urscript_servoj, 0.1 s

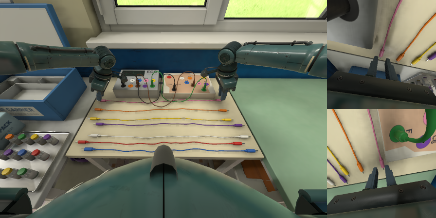R joints 100 39 -112 82 90 -84 -48, 535 -281 39, 1 -23 -97, 100 1 0, 20. L joints 102 35 -118 82 84 -89 -44, 532 304 40, 0 43 -90, -100 0 0, 21. Torso joints 264. Base. Head 0 49. Camera 107 0 429, 66 0 -75, 0 -100 0
servoj([1.7401, 0.6793, -1.9566, 1.4383, 1.5666, -1.4613, -0.8352]) # right
rq_move(207) # right
servoj([1.7742, 0.6112, -2.0609, 1.4387, 1.4724, -1.5479, -0.7659]) # left
rq_move(207) # left
set_torso([0.264])
set_base([0.000, 0.000, 0.0000])
set_head([0.0009, 0.8496])

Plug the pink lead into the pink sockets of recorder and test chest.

servoj([1.7290, 0.6752, -1.9572, 1.4294, 1.5621, -1.4526, -0.8360]) # right
servoj([1.7616, 0.6050, -2.0607, 1.4239, 1.4683, -1.5388, -0.7685]) # left
set_head([-0.0006, 0.8480])
